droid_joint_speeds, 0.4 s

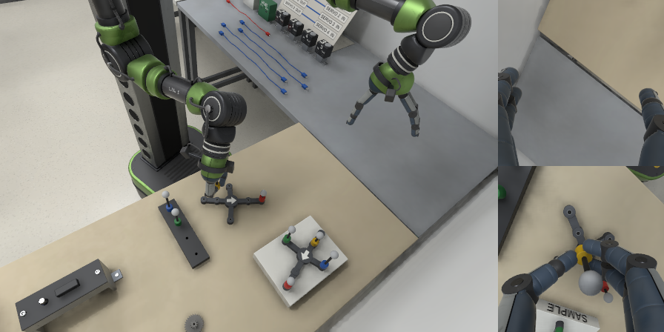R joints 3 4 101 -31 -89 -118, 503 -286 102, -4 9 -100, -37 92 10, 5, tips 0 -12 144, 12 11 146, -12 11 146. L joints -13 61 34 16 -113 25, 763 36 270, 32 -7 -95, -93 -20 -30, 126, tips 0 75 145, 12 -74 147, -12 -74 147. Torso joints 715. Base. Camera 769 -585 753, -30 51 -81, 79 61 9

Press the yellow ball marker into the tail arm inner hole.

[0.02, -0.01, -0.31, 0.03, 0.27, 0.14, 1.00, 0.000, 0.000, 0.000, 0.000, 0.000, 0.000, 0.000, 0.000, 0.000, 0.00, 0.00, 0.00, 0.00, 0.00, 0.00, 0.00, 0.000, 0.000, 0.000, 0.000, 0.000, 0.000, 0.000, 0.000, 0.000, 0.000, 0.000, 0.000, 0.000]
